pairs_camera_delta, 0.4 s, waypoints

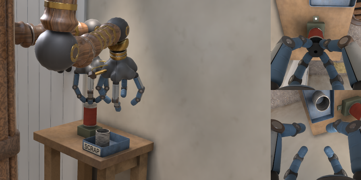R -54 37 1660, 3 85 52, 17 -52 84, 74, tips 0 -47 179, 46 0 178, 0 46 179, -46 0 179. L -183 35 1840, -5 97 24, 7 24 -97, 31, tips 0 25 178, 26 1 178, 0 -25 178, -25 1 178. Camera 1450, 5 -97 -24

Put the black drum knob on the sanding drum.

R: position x=+0 y=+0 z=+0 thumb thumb_x=+0 thumb_y=+0 thumb_z=+0 index index_x=+0 index_y=+0 index_z=+0 middle middle_x=+0 middle_y=-1 middle_z=+0 ring ring_x=+0 ring_y=+0 ring_z=+0 | L: position x=+0 y=+1 z=+0 rotation rx=-2.3 ry=+42.6 rz=+10.7 grip=-14 thumb thumb_x=+0 thumb_y=-15 thumb_z=-8 index index_x=-22 index_y=+0 index_z=-12 middle middle_x=+0 middle_y=+23 middle_z=-13 ring ring_x=+23 ring_y=+0 ring_z=-12
